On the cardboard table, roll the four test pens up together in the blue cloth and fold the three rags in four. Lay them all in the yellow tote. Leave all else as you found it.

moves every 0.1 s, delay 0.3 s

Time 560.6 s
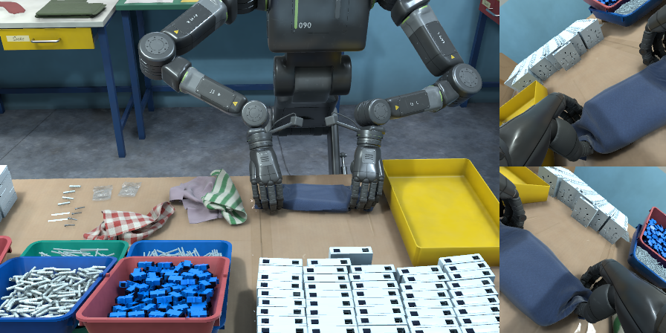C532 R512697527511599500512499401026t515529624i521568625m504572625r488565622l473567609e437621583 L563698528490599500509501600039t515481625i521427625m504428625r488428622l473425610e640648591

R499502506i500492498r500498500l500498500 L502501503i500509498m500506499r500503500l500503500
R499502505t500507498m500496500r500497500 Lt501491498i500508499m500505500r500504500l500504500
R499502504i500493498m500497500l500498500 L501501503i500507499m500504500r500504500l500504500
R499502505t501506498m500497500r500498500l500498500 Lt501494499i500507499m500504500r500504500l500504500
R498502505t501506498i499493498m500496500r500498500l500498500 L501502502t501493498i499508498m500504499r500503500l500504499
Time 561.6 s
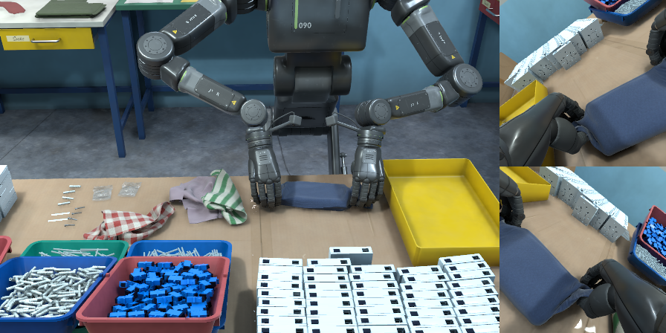C532 R511698529511599500512499401003t517544620i520561624m504562624r488560622l472562609e435621584 L563698529490599500509501600007t516460621i521438624m504439624r488440622l473438609e640648591

R499502505i500492498l500499500 L501502503i500509498r500502500l500501500
R498502505t500508497i500491497m500497499r500499500l500499500 Lt500491497m500503499l500502500
Rr500499500l500499500 L501501503i499510497m500504499r500502500
R499502503t500509496m500497499r500499500l500499500 Lt500490496r500502500l500502500
L501502502m500504499
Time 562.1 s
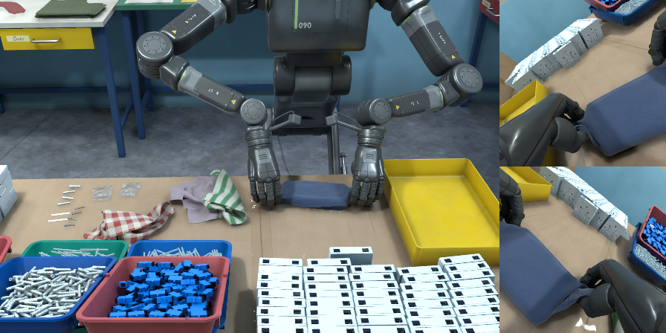C532 R511698531511599500512499401002t517544621i521561625m504561624r488558622l472560609e435621585 L563698529489599500509501600004t516458621i521439625m504440624r488443622l473441609e641648591

Li500510497l500501500
Lm500504499
Rt500508497 Ll500501500
Li499511497r500501500
hold
Rm500497500r500499500 Lt501489496
Rt500509496i499490497l500499500 Lm500504499l500501500
L502502502r500501500
L502501502i500511496m500505498
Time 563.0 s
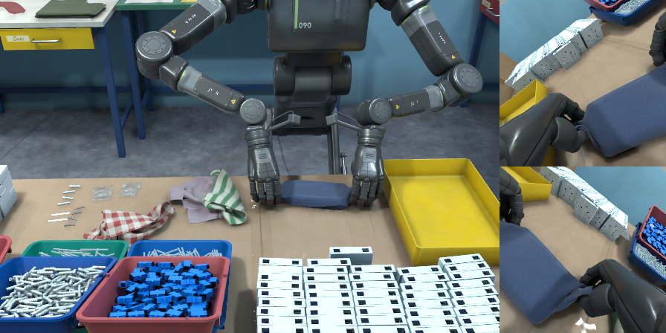C532 R511698531511599500512499401001t517544621i521561625m504560624r488557622l472559609e435621585 L563698529489599500509501600003t516459622i520440625m504442625r488445622l473444609e641648591

R500500503r500499500 L501499502t501488495
R500497503 L500496502
R501495503501501501500 L500494502502500500500
R501494502m500497499 L500493502
R502493502t500510496 L500493502t500488496
R502493503t500506498i499492498m500498499l500499500 L500492502
R502492503t499500500i500495499m501500500 L499492502i500510497r500501500l500501500
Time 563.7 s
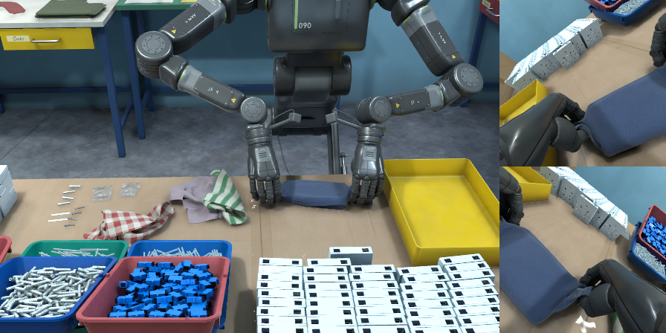C532 R511696531510600501511500401001t517544621i521560625m504560624r488557622l472559609e435621585 L563696530490599502509499600002t517458622i521441625m504443624r488446622l473444609e641647591

R501493503t499500500r500499500 L499492502
R501493503i500496499 L499493502t500488495m500505499
R501493503 L499493502i499510497r500501500l500501500
R502492503 L500493502t500487495
R501492503 L500492502i499511497m501505498r500502499l500501500
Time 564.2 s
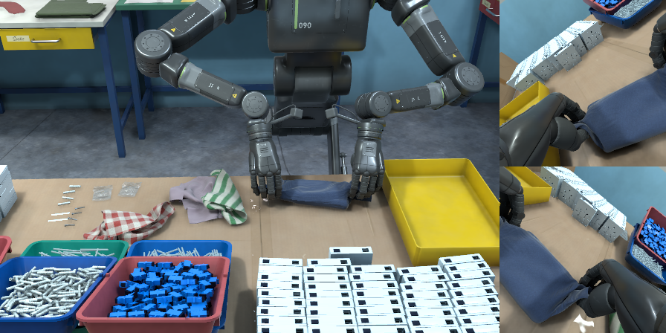C532 R511693533510600502511500401003t516541622i521559625m505560624r488556622l472558609e434620585 L563693531490599502509499600000t517458622i521442625m504444625r488446622l473445609e641647590

R501493502 L500492503t501486495i499511496l500501500
R501493502 L500493503l500501500
R501493503 L500493502i500511496m500505498r500501500l500501500
R501492503 L500492502t501485494i500512496
R501492503 L499492502r500501500l500501500
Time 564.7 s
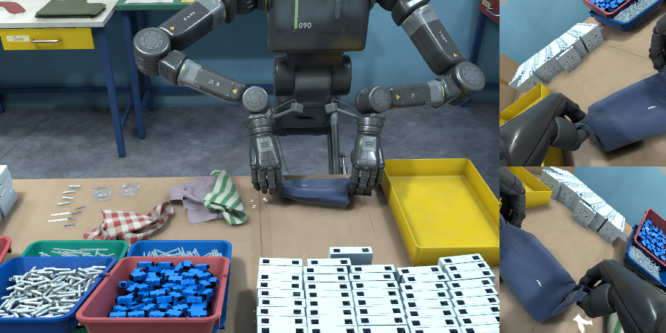C532 R512690533510600501511500401003t516541622i521558625m505560624r488556622l472558609e433619585 L563690531490599502509499600000t517459623i520443625m504444625r488448621l473446609e641646590

R501493502t500503499 L500494502
L500496502m501506498r500502500
Lt500484494
L500498501
Ll500501500
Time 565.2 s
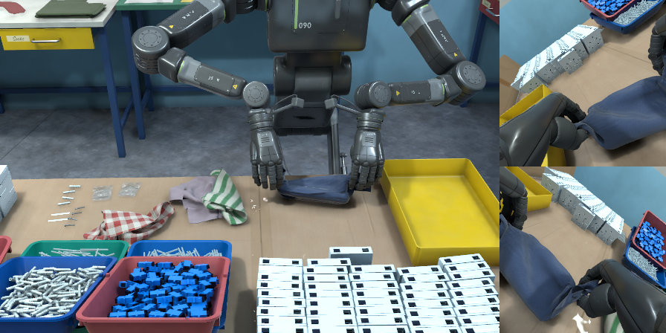C532 R512688534510599502511500401002t515542622i521558625m505560624r488556622l472558609e433618585 L562688532490599502509499600000t517459623i521443626m504445625r488449622l473448609e641646589

Li499513495
Lm500506497
hold
hold
Rt501503499i500497499 Lt500482492i499514495
Rt501504499m500499500 Lt501481492m500507497
hold
Lr500501500
Ri499496499l500499500 Li499515494
Rr500499500 Lt501480491l500501500
hold
Rt501504499m500499500
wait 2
R501497502i500495499l500499500 L500496501
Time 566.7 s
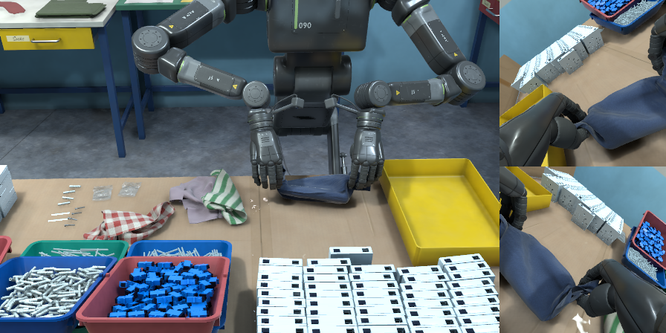C532 R512688534510599502511500401001t515542623i520558625m505558624r488555622l472557609e433618585 L562688532490599502509499600000t517459623i522443626m504445625r488450622l473449609e641646589

R501494502t501505499r500499500 L500494501
R501492501 L500492501
R501492501i500495498m500499500 L500493501
R501493501500499499500t501506498m500498500r500499500l501499500 L500493501499500500500
R501493502i500494498 L500493501
R500492501e499494499 L500492501
R501492501l500499500e500494498 L501492501
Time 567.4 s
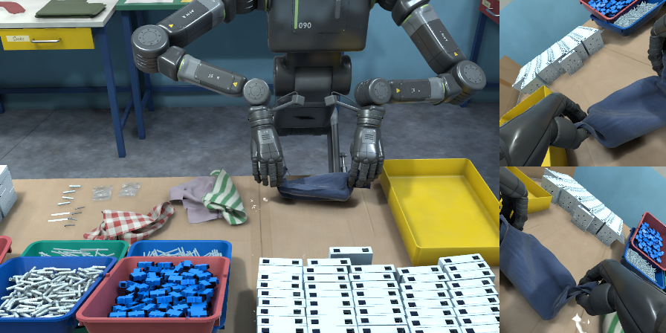C532 R512685534510599501511500401000t515542623i521558625m505558624r488554622l472556609e433617585 L562685532490599502509499600000t517459623i522443626m504445625r488450622l473449609e641645589

R501493501t501506498r500499500 L501493501
R501493502 L500493501
R501493502 L500493502
R501493501 L499493502
R501495501 L500495501
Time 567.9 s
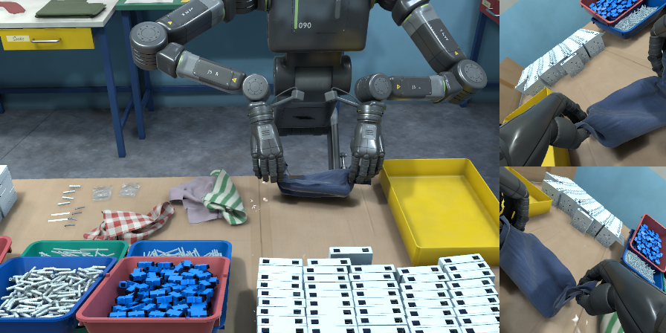C532 R513682534511599502512500401000t515543623i521557625m505556624r488552622l473554609e432614585 L562682532490599501509500600000t517459623i522443626m504445625r488450622l473449609e641644588

hold
R500498501
hold
hold
hold
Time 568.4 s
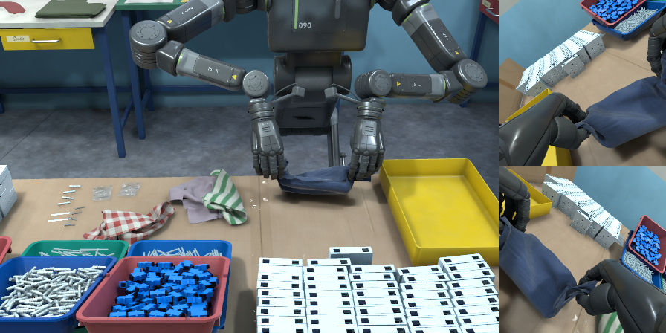C532 R513681535511599502512500401000t515543623i521557625m505556624r488552622l473554609e432614585 L562681532490599501509500600000t517459623i522443626m504445625r488450622l473449609e641644587

R502494501500501500500 L502493500
R503489501500502500500 L503489498499501500500
R505485501t501507498i499493498m500499500 L504486497499502500500e505490495
R504486501500502500500t501506498i499494498 L504486497500503500500
R504486501499502500500 L504486497
R504486501500502500500t501507498i500493498l500499500 L503486497500502500500
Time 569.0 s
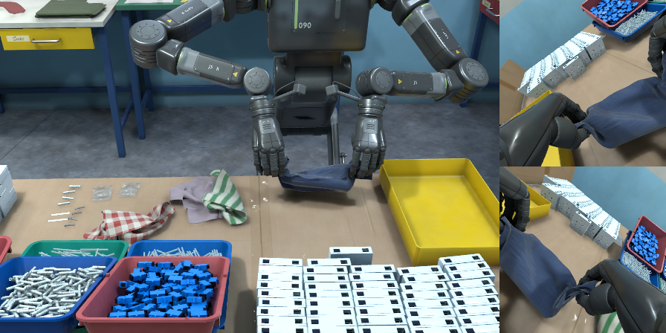C532 R514677535511599502510500401000t515543623i521557625m505556624r488552622l473554609e432613584 L563677531490599501511500599000t517459623i522443626m504445625r488450622l473449609e642642586

R504486501500502500500 L503486498500502500500
R504487501500502500500r500499500 L503486497500503500500
R506489501500503500500m500498499 L505488496500503500500
R508491501500503500500t501507497 L506490494500504500500
R510493502499504499500 L507493490500505501500
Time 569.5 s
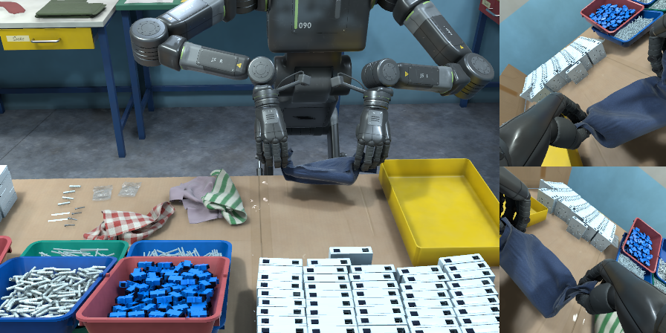C532 R516671535511599501506500400000t515543624i522557626m505556625r488552622l473553609e433611583 L564671529490599501515500599000t517459623i522443626m504445625r488450622l473449609e644638584

R512495502499505498500e510500491 L508496488500507501500
R514497503500505498500 L509498488500508501500
R515497502500505498500 L509497487500508501500
R515498503500505497500 L509497486500508501500
R514498503500506497500 L509497487500509501500
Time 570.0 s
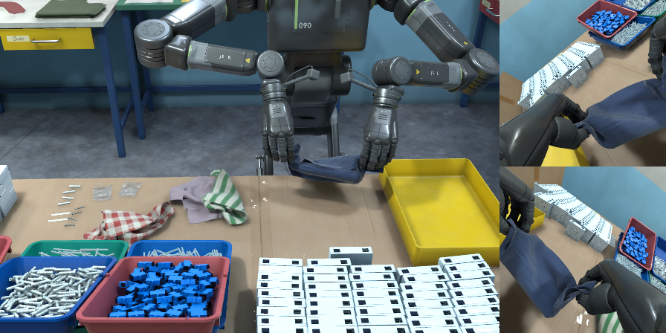C532 R522668535513599499498500400000t515543623i522557626m505554624r488551622l473553609e438611578 L568669523489599503527500596000t518459623i522443626m504445625r488450622l473449609e647635584

R514498503500506498500 L509498487500509501500
R515498503499505498500 L509498487500508501500
R515499503499505498500 L509498486500508501500
R515498503500505498500 L509498487500508500500
R515498502500505497500 L509498487500508500500
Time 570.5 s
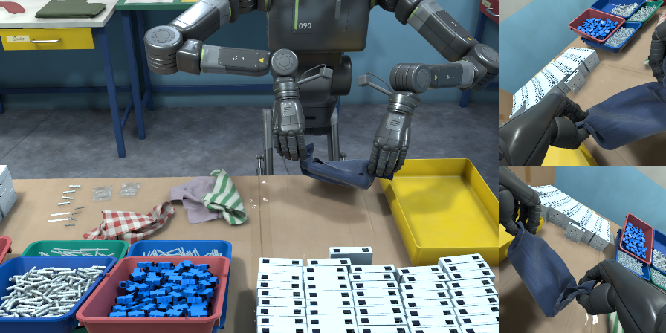C532 R529668536517598498489499401000t515543623i522557626m505554624r488551622l473553609e445615574 L572668516488599505539500592000t518459623i522443626m504445625r488450622l473449609e649631584

R514498502500505497500 L508497487500508501500
R514499503500506498500e516502492 L508497487500509501500
R515498503500505498500 L508498488500509501500
R516498502499505498500 L508498490500508500500
R516499502499504498500 L507498491500507500500
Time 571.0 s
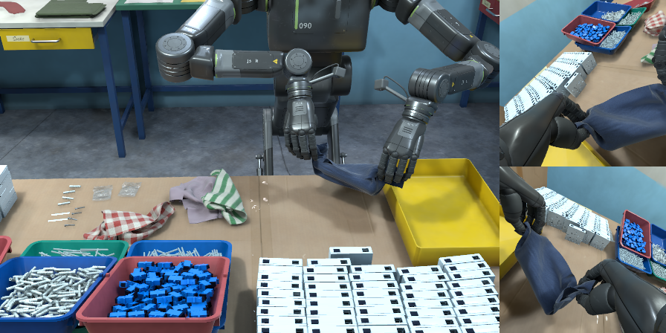C532 R537668536521598496480500402000t515543623i522557626m505554624r488551622l473553609e452618570 L576668509488599507553500585000t518459623i522443626m504446625r488450622l473449609e649629582

R517498503499504498500 L506497492500506500500
R517498502499504498500 L505498493500506501500
R517499502499504498500 L505498493500507501500
R517499502499504498500 L506499493501507500500
R517498502499503498500 L506498493501507500500
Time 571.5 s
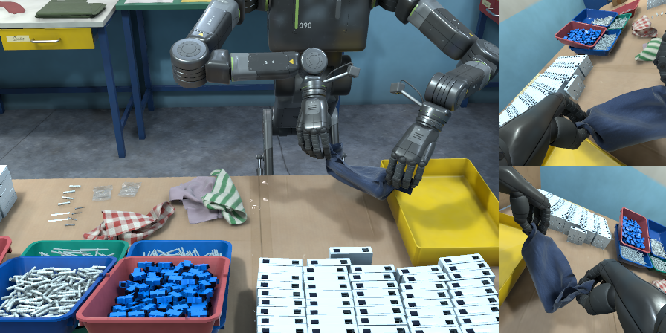C532 R545668537524597493472500404000t515543623i522557626m505554624r488551622l473553609e462620567 L580668504489599508563501578000t518459623i522443626m504446625r488450622l473449609e647627580

R517498502499503498500e519502495 L506498493500507500500
R517499502499504498500e520502496 L506498492500506500500e494494493
R517499502499504498500e520503497 L506498493501506500500
R517499503500504498500e520504498 L505497493500507500500
R517498502500504498500 L505498493500507500500
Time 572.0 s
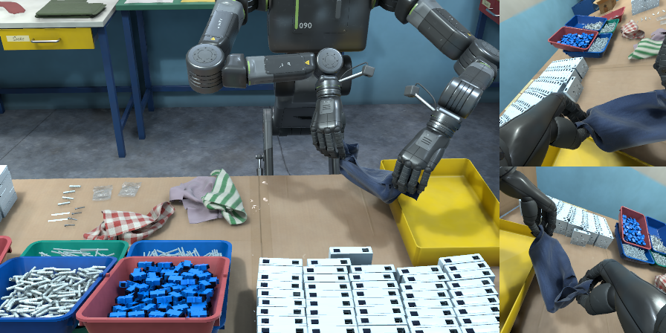C532 R555668537526596489465499406000t514543623i522557626m505554624r488551622l473553609e471623564 L584668499490599511573500569000t518459623i522443626m504446625r488450622l473449609e644626577

R517498502499504498500 L506498493500507500500
R517499502499503498500 L506498492500507501500
R517499503499503498500 L505498493501507500500
R516498502499504498500 L505498493501506500500
R516498502499504498500 L505498493500506500500
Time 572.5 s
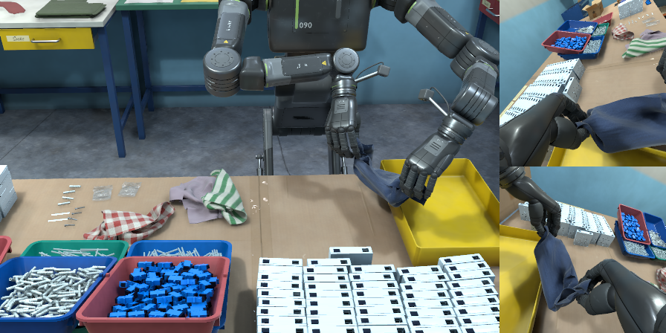C532 R565668537529595487459500409000t514543623i522557626m505554624r488551622l473553609e481625563 L587668495490599513581501559000t518458623i522443626m504446625r488451622l473449609e640624573

R515498502499503498500 L505498493500506500500
R510498502 L502498496500504500500
R503499502500501499500
R499499501
Re500496498
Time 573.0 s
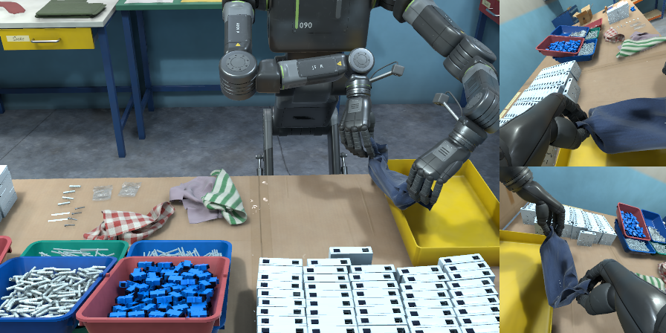C532 R572668537530594484455500411000t514543623i522557626m505554624r488551622l473553609e490627564 L590668491491599515586500551000t518458623i522443626m504446625r488451622l473449609e633621569

hold
L500498501
hold
hold
hold
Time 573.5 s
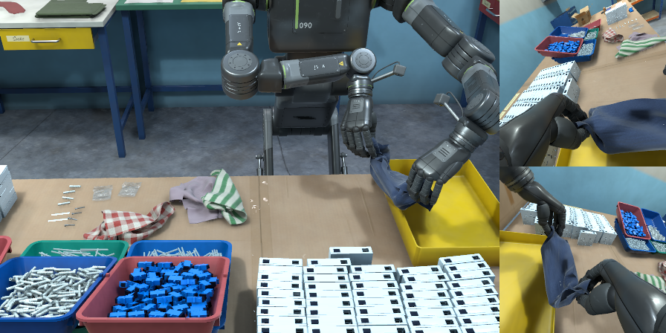C532 R572668537531594484454500411000t514543623i522557626m505554624r488551622l473553609e490626563 L590668491491599514586500551000t518458623i522443626m504446625r488451622l473449609e633621569

R498498501 L498497502
hold
R498498501
hold
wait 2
B499503498
